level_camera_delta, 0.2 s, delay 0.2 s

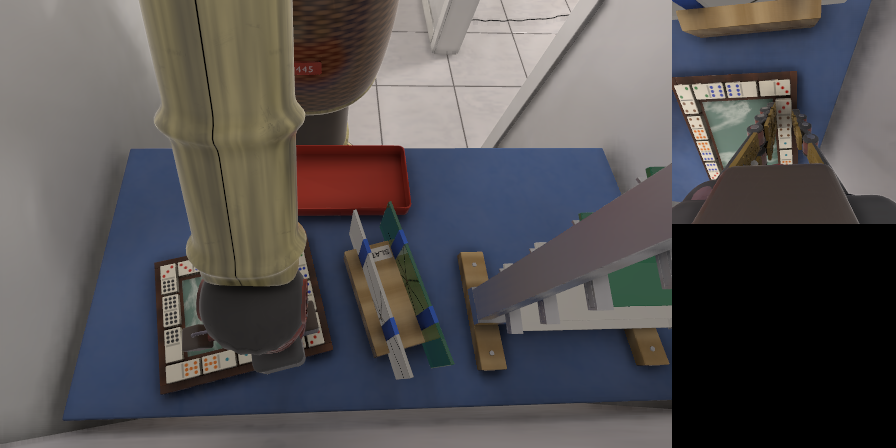R -53 560 60, 0 100 0, 24 -1 -97, 24. Base. Camera 1374, 3 91 41, 100 -4 0

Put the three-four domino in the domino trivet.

R500508500500499500490 B500500500
